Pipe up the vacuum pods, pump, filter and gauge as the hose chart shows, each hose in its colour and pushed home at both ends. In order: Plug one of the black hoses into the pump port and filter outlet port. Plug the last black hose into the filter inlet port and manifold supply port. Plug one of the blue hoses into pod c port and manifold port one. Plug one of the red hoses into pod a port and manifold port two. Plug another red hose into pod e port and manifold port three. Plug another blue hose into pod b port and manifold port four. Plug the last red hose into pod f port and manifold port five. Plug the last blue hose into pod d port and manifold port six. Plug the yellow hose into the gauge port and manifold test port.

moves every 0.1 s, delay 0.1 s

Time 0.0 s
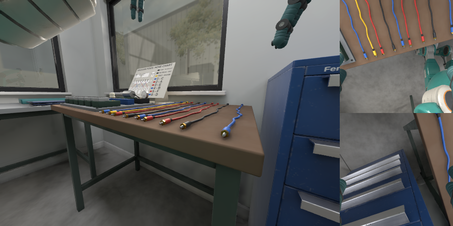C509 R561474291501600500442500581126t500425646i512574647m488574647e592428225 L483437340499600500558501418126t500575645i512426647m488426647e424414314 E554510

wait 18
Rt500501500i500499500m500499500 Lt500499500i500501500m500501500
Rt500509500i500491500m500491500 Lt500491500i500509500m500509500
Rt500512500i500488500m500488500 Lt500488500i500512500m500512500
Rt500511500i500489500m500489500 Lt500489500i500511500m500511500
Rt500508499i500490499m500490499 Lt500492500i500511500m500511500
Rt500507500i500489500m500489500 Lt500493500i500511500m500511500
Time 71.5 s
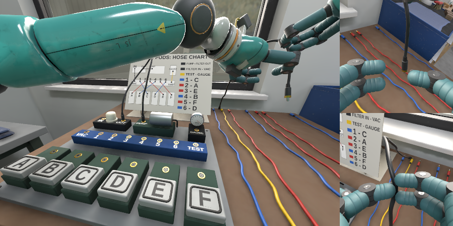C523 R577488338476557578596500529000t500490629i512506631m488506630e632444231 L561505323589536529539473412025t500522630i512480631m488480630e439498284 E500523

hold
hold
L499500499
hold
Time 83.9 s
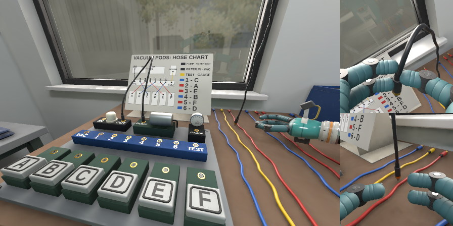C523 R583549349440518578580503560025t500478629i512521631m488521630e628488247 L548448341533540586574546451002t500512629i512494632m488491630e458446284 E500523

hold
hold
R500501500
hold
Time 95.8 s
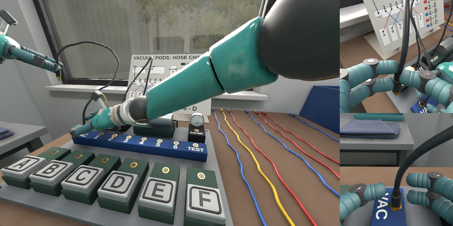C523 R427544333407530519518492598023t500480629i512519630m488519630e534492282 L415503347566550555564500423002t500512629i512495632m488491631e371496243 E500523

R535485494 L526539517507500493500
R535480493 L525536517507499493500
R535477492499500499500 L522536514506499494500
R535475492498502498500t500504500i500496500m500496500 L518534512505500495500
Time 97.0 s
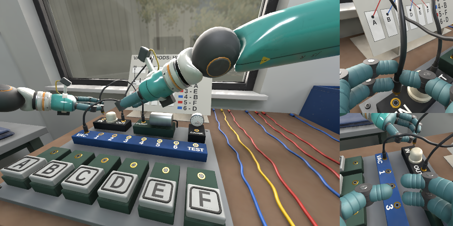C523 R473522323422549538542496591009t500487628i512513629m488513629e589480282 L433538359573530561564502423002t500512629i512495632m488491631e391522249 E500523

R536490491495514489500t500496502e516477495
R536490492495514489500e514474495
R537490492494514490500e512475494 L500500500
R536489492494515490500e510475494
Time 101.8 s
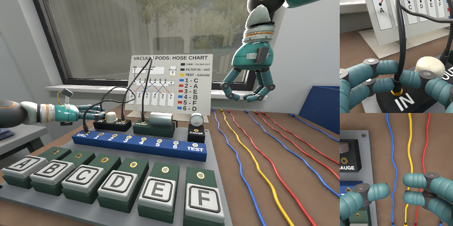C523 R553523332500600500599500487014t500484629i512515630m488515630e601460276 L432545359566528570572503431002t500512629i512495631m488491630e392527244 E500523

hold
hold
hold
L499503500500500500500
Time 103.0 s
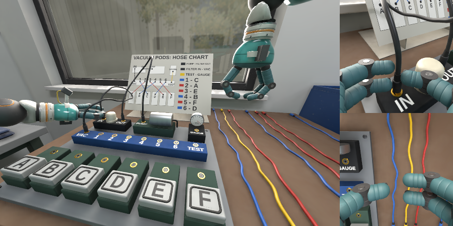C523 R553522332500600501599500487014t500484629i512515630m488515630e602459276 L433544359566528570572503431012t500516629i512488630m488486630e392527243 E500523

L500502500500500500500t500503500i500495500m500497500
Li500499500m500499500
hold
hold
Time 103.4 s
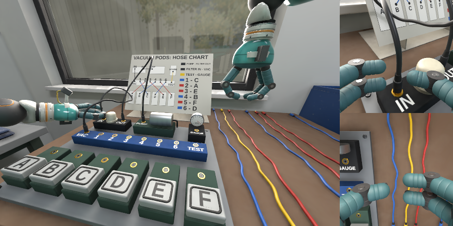C523 R553522332500600501599500488014t500484629i512515630m488515630e602459276 L432544359566528570572503431023t500520629i512480630m488481630e392527243 E500523

hold
L499501498
L491499490
L482496481
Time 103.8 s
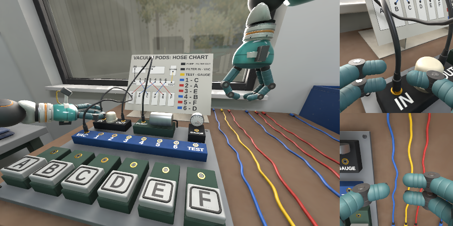C523 R553523332500600501599500487014t500484629i512515630m488515630e602459276 L432545358566528570572503431022t500520629i512481630m488481630e392527243 E500523

L477494476
L476490475
L478483477499500501500
L481476480497500503500
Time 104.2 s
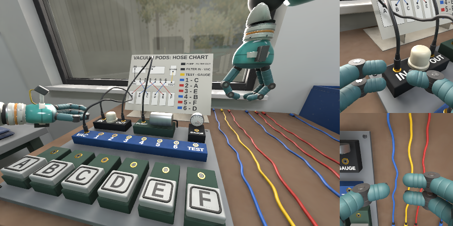C523 R553523332500600501599500488014t500484629i512515630m488515630e602459276 L422541348566528570572503431022t500520629i512481630m488481630e385526234 E500523

L486467485495500505500e476476490
L490459489493501506500
L495453495490501509500
L500449500488500511500
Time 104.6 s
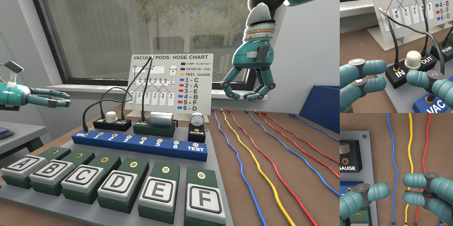C523 R553523332500600501599500487014t500484629i512515630m488515630e602459276 L416526342563539567572503430022t500520629i512481630m488481630e374516229 E500523

L503448503489500510500
L504448504490500509500
L506448506491500508500
L508448508493500506500
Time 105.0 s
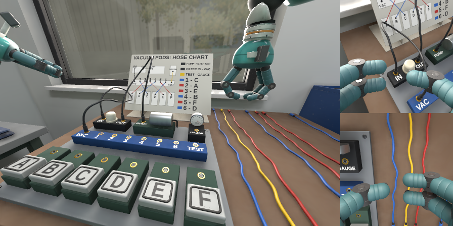C523 R553523332500600501599500488014t500484629i512515630m488515630e602459276 L417504343556558559572503430022t500520629i512481630m488481630e368494237 E500523

L509449510496500503500
L511451511498500502500
L512451512
L511454511
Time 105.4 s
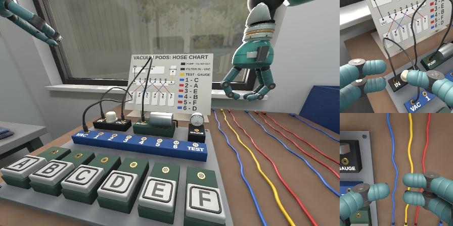C523 R553523332500600501599500487014t500484629i512515630m488515630e602459276 L421482347552564556572503430022t500520629i512481630m488481630e371480249 E500523

L507471507
hold
hold
hold
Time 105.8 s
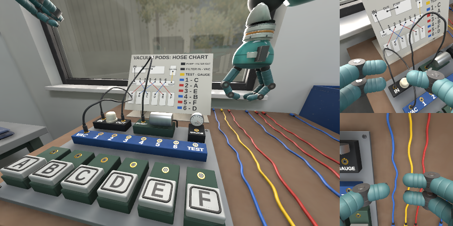C523 R553523332500600501599500488014t500484629i512515630m488515630e602459276 L424472350552565556572503430022t500520629i512481630m488481630e375473256 E500523

B499500500
B492502499
L500499500 B478506497
B463510496
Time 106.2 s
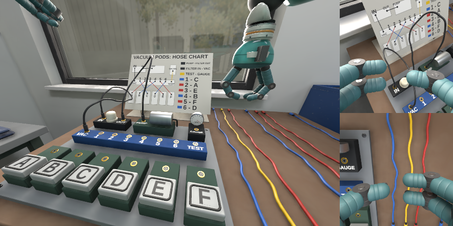C523 R553523331500600500599500487014t500484629i512515630m488515630e602459276 L424472350552565556572503430022t500520629i512481630m488481630e375473256 E500523

B452513495
B447515494
B448515494
B455513495
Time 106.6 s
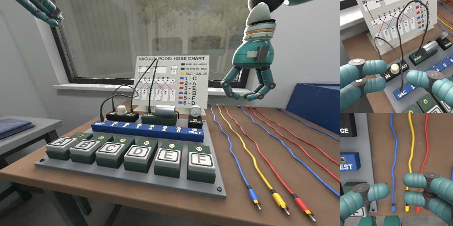C523 R553522332500600501599500487014t500484629i512515630m488515630e603459279 L424471350552564556572503430022t500520629i512481630m488481630e376474259 E500523

B467509496
B482505498
hold
hold
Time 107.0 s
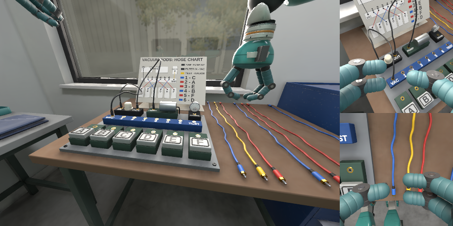C523 R553522332500600501599500488014t500484629i512515630m488515630e602460277 L424471350552564556572503430022t500520629i512481630m488481630e375474257 E500523

hold
hold
hold
hold
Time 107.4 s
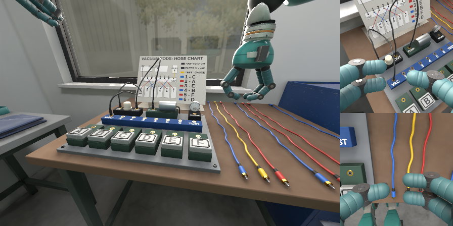C523 R553523332500600501599500488014t500484629i512515630m488515630e602459276 L424472350552564556572503430022t500520629i512481630m488481630e375474256 E500523

hold
hold
hold
hold
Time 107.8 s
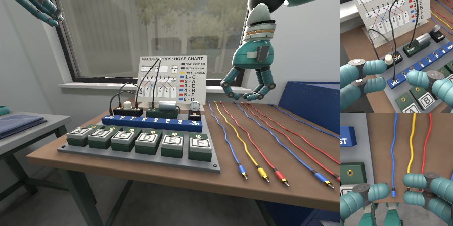C523 R553523332500600500599500487014t500484629i512515630m488515630e602459276 L424472350552564556572503430022t500520629i512481630m488481630e375473256 E500523

R499517501
R498534503
R498542503
R498539503500501500500
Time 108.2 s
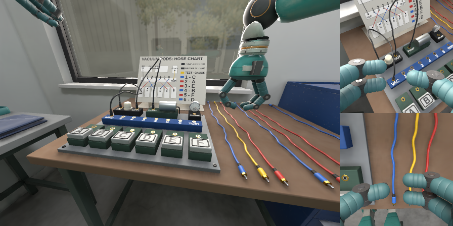C523 R552532332500600500599500487014t500484629i512515630m488515630e601463277 L424472350552564556572503430022t500520629i512481630m488481630e375473256 E500523

R497539502
R498537503
R498524502
hold
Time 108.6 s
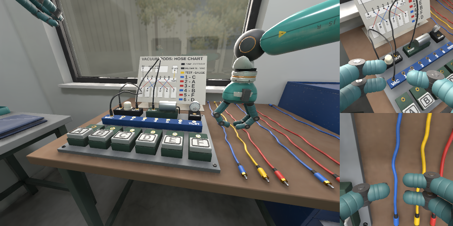C523 R551548334500600500599500487014t500484629i512515630m488515630e598472279 L424472350552564556572503430022t500520629i512481630m488481630e375473256 E500523

hold
hold
hold
hold
hold
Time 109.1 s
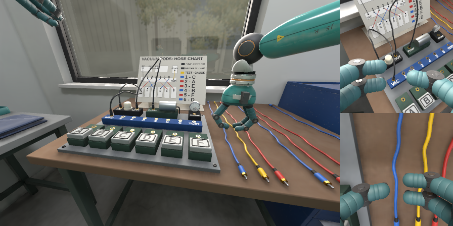C523 R551549334500600500599500487014t500484629i512515630m488515630e598473279 L424472350552564556572503430022t500520629i512481630m488481630e375473256 E500523

R500499500
hold
hold
hold
R499512501500497500500
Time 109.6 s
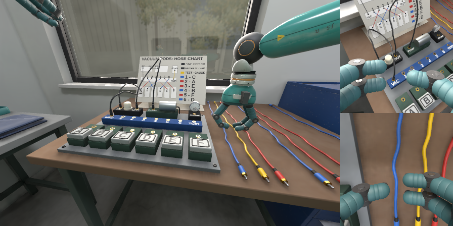C523 R551548334500600500599500487014t500484629i512515630m488515630e598473279 L424472350552564556572503430022t500520629i512481630m488481630e375473256 E500523

R498523501500495500500
R498526500500495500500
R499521500500496500500
R500517500
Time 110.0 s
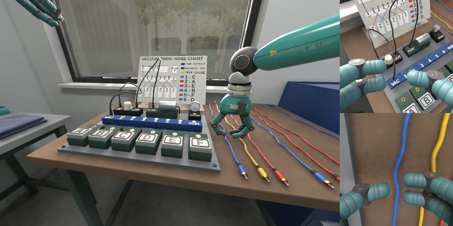C523 R550557334500600500600500493014t500484629i512515630m488515630e596477279 L424472350552564556572503430022t500520629i512481630m488481630e375474256 E500523

R501514500
R500510500
R499506500
R500504500
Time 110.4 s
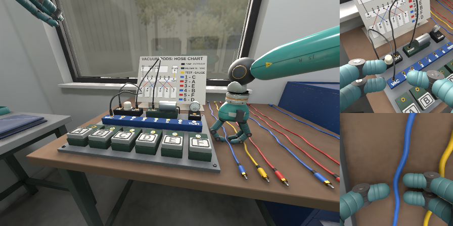C523 R550562334500600500600500494014t500484629i512515630m488515630e595480280 L424472350552564556572503430022t500520629i512481630m488481630e375474256 E500523

hold
hold
Rt500505501i500497501m500496501
Ri500496501
Rt500505501i500496501m500496501
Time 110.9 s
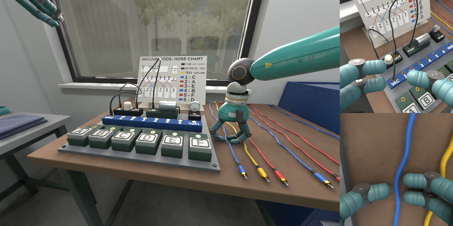C523 R550562334500600500600500494013t500485629i512515630m488515630e595481280 L424472350552564556572503430022t500520629i512481630m488481630e375474256 E500523

Rt500503500i500496500m500495500
Rt500503500i500496500m500495500
Ri500496500m500495500
Rt500503500i500496500m500495500
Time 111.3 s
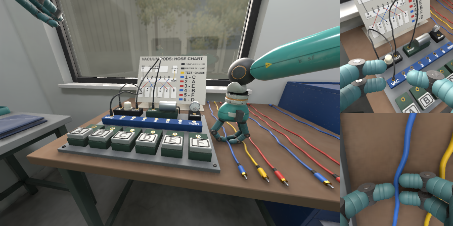C523 R550562334500600500600500494003t500490629i512511630m488509630e595481280 L424472350552564556572503430022t500520629i512481630m488481630e375474256 E500523

Rt500499500i500495500m500495500
Rm500495500
Ri500495500m500495500
Ri500495500m500495500
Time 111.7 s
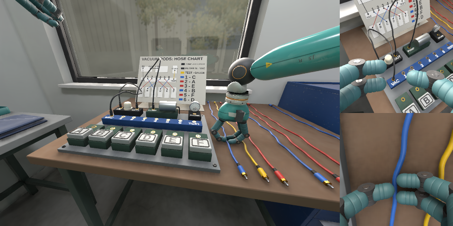C523 R551562334500600500600500494001t500489629i512508630m488506631e595480280 L424472350552564556572503430022t500520629i512481630m488481630e375474256 E500523

Ri500495500m500495500
Rt500501500i500495500
Ri500495500m500499500
Rt500503499i500499499m500498499
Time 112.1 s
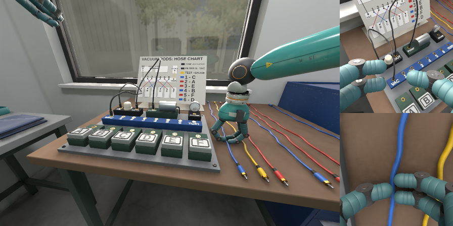C523 R551562334500600500600500494000t500487630i512505631m488504631e595480280 L424472350552564556572503430022t500520629i512481630m488481630e375474256 E500523

Rt500505498i500497498m500496498
Rt500508496i500496497m500494497
Ri500495497m500493496
hold
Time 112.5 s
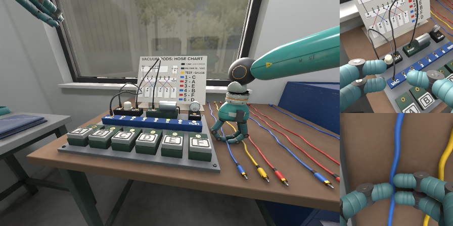C523 R551562334500600500600500494000t500488629i512505630m488504631e595480280 L424472350552564556572503430022t500520629i512481630m488481630e375474256 E500523

Rm500494497
hold
hold
R500488500
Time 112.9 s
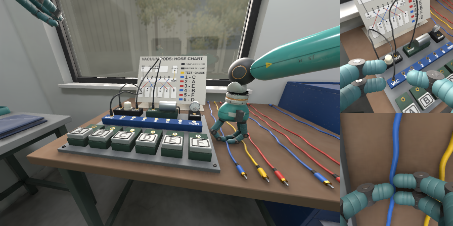C523 R550562334500600500600500494000t500488629i512505630m488504630e595480280 L424472350552564556572503430022t500520629i512481630m488481630e375474256 E500523

R501472501500501501500
R503460505501502503500
R506461504500503504500 L504500499t500501500i500499500m500499500
R508460507500505507500 L522502495500501498500
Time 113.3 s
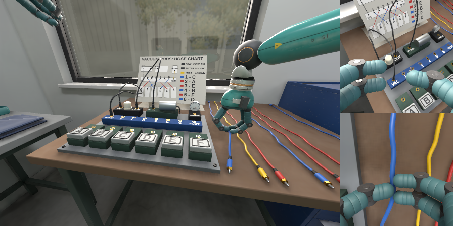C523 R551550335497600501600503492000t500489629i512505630m488504631e598475279 L424471350552564556572503430022t500520629i512481630m488481630e375473256 E500523

R511458509499507509500 L542502491501503496500
R515455511500509511500 L552502489501504496500t500501500i500499500
R516453513501509512500e514482490 L554501488501503496500
R517455513501509512500e513483490 L554501488501503495500
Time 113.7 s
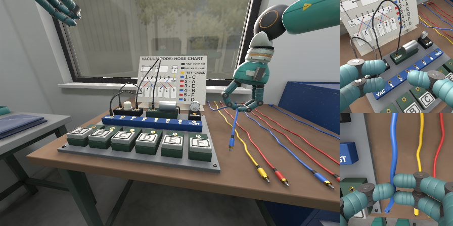C523 R556531339483599503597517481000t500489629i512505631m488504631e604468275 L442472346558561555569500427024t500521629i512480631m488480630e377476258 E500523

R515459512502507511500i500494497 L553501488501504495500
R514466510505504508500 L552502488501504495500
R513469509508501505500 L553500488501503495500
R510477506511498502500t500507496m500494496 L553501488501503495500
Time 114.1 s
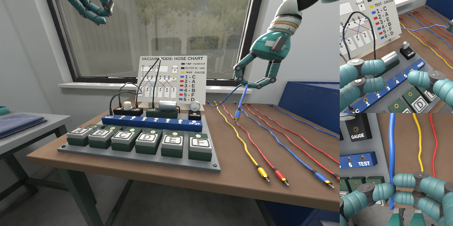C523 R562513344470595510591532475000t500489629i512505631m488504631e609462271 L465472340564555553565497424025t500522629i512479631m488480630e382479263 E500523

R509483505513496499500 L553501489501504495500
R508487504514494497500 L553502490501504495500
R508489503515493496500 L553502491501502495500
R508490502516492496500 L553503492500501496500
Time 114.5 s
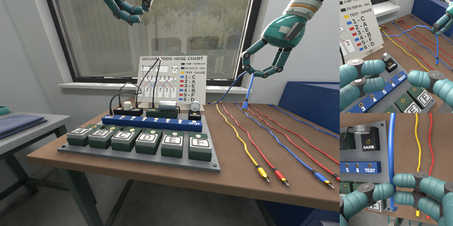C523 R566506347471592526593533488000t500489629i512505631m488503631e615459265 L488472335571550550561493421025t500522629i512479631m488480630e391481271 E500523

R508490502516492496500 L554504493499501496500
R508490503516492496500 L554505496499500496500e539509519
R507490503516492496500 L553507498498499496500
R508490503516493496500 L554507499497499496500
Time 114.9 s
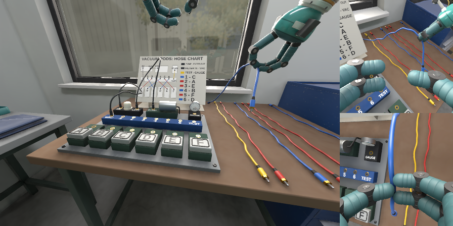C523 R570501348472585545596528507000t500489629i512505631m488504631e621458258 L512474332574546549559488420025t500522629i512479631m488480630e406484280 E500523

R508491503515493496500 L554507499498499496500
R508490503516492495500 L554508499498499496500
R508490503516492495500 L553508499498498496500
R508490503516492496500 L552509499497498496500
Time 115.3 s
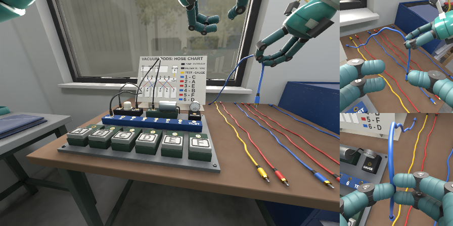C523 R573496350472575560596517523000t500489629i512505631m488504631e626457251 L536477332576544548560482422025t500522629i512479631m488480630e424486286 E500523

R508490503516492496500 L550512499498499496500
R508490503516493496500 L543519500499499496500
R508491503514493496500 L534526501499499497500
R504494502509495497500 L525536503499499498500
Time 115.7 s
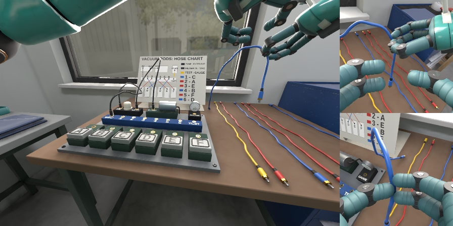C523 R576492351469561573593504536000t500489630i512504631m488503631e630457244 L556483331578541548560476423025t500522629i512479631m488480630e442488287 E500523

L518543504
L512550504
L508549504500500500500
L504532502
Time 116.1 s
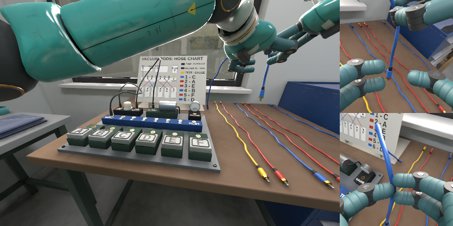C523 R577490352468557575592500539000t500489630i512504631m488503631e631457242 L564502333578540548560475424025t500522629i512479631m488480630e449498284 E500523

hold
hold
hold
hold
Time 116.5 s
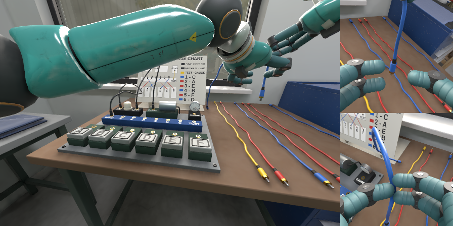C523 R577490352468557575592500539000t500489630i512504631m488503631e631457242 L564507333578540548560475424025t500522629i512479631m488480630e449502282 E500523

hold
R500501500 L500500501
hold
R500501500 L500500501
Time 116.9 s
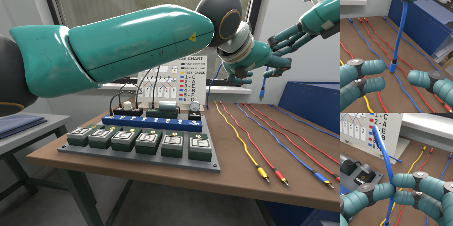C523 R577490352468557575592500539000t500489630i512504631m488503631e631457242 L564507334578540548560475424025t500522629i512479631m488480630e449502282 E500523

hold
hold
hold
L507508504504503501500
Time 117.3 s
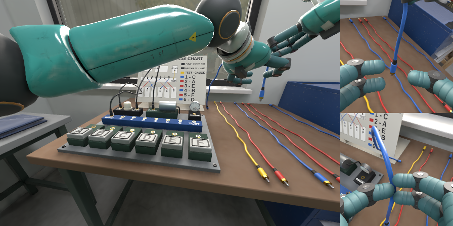C523 R577491352468557575592500539000t500489630i512504631m488503631e631457242 L564507334578540548560475424025t500522629i512479631m488480630e449502282 E500523

L515515509507506501500
L517516510507506501500
L515513510506505501500
L513510508505504500500
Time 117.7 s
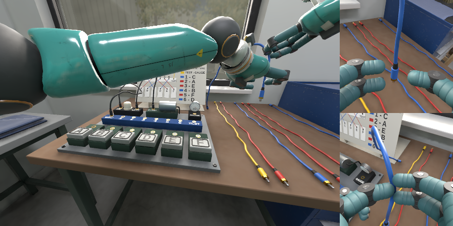C523 R577491352468558575592500539000t500489630i512504631m488503631e631457242 L570513337581537545554482418025t500522629i512479631m488480630e453501282 E500523

L512508507
L511506506
L510504506
L506503503
